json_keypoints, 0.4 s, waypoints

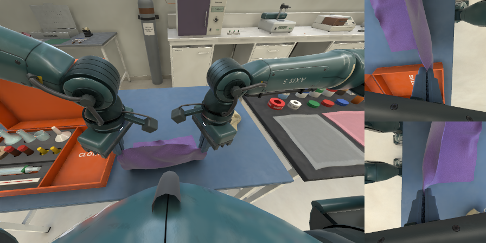R 305 -87 140, -2 8 -100, 95 32 0, 3. L 307 151 158, 8 21 -97, -93 36 0, 2. Base. Head -5 46. Camera 110 -7 456, 69 -6 -72, -9 -100 0
{"right": {"points": [307.8, -97.2, 259.6, 294.2, -90.8, 140.0, 315.6, -83.5, 140.1]}, "left": {"points": [297.6, 126.3, 275.4, 296.9, 155.3, 158.5, 317.1, 147.6, 158.4]}, "base": [0.0, 0.0, 0.000], "head": [-0.087, 0.801]}

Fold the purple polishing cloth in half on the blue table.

{"right": {"points": [293.5, -97.4, 250.8, 279.2, -91.2, 131.2, 301.6, -83.6, 131.3]}, "left": {"points": [282.8, 126.8, 265.2, 282.6, 155.4, 148.2, 301.5, 148.2, 148.2]}, "base": [-0.1, 0.1, 0.000]}
